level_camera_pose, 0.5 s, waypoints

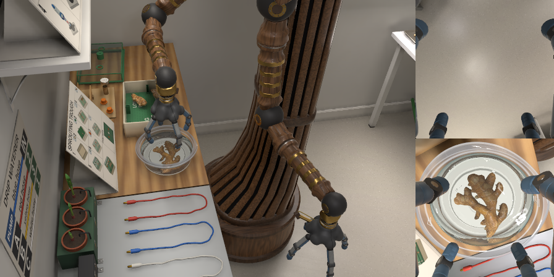R -131 1225 1320, 0 100 0, 50 0 -86, 138, tips 0 -78 179, 79 0 179, 0 79 179, -79 0 179. L 449 1423 897, 0 100 0, -21 0 98, 195, tips 0 110 179, 110 0 179, 0 -110 179, -110 0 179. Base. Camera 2138, 2 69 73, 100 -2 0
R467806580500600500550500414138t500500500i500500500m500500500r500500500 L612856474500600500479500598195t500500500i500500500m500500500r500500500 B500500500

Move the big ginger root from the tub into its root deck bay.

R465811577500600500589500454138
